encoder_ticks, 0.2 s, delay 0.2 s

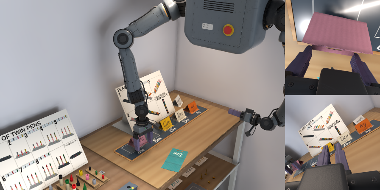R joints 10 16 -49 46 -61 45 -4, 254 22 182, 1 100 0, 90 -1 -43, 16. L joints -57 39 -42 84 15 -16 134, -190 296 63, 0 -9 -100, 100 -5 0, 89. Torso joints 786. Base. Camera -1274 -601 1004, 70 58 -42, 65 -76 1
2163,2227,1487,2571,1352,2558,2007,16,1404,2491,1568,3000,2218,1869,3576,89,786,0,0,2048

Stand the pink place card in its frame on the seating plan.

2168,2188,1568,2499,1244,2503,2467,16,1445,2478,1587,2889,2165,1950,3625,83,785,0,0,2048
